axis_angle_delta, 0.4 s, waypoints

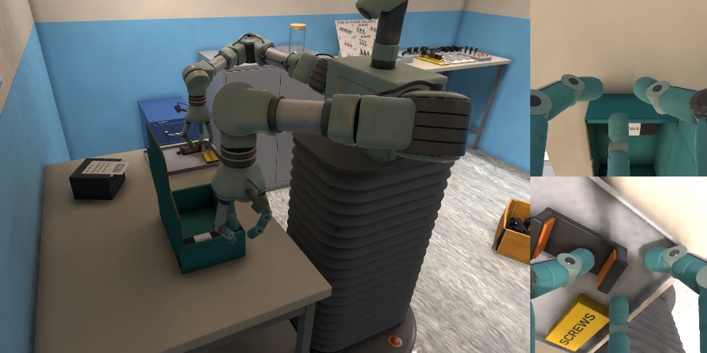R 406 -448 30, 0 0 -100, -99 -12 0, 45, tips 0 -31 146, 27 15 147, -26 15 146. L 524 240 165, 0 0 -100, 86 50 0, 29, tips 0 23 146, 19 -12 146, -20 -11 146. Base. Camera 726 757 602, -38 -78 -50, -91 42 3

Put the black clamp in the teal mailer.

right position: -0.1 0.2 0.0; gripper: 3.9; thumb: 0.0 0.5 0.0; index: -0.5 -0.2 0.0; middle: 0.4 -0.2 0.0
left position: 0.0 0.0 0.0; rotation: -1.00 -0.06 -0.02 0.1; gripper: 3.0; thumb: 0.0 0.0 0.0; index: 0.0 -0.1 0.0; middle: 0.0 0.0 0.0
base: 0.0 0.0 0.0
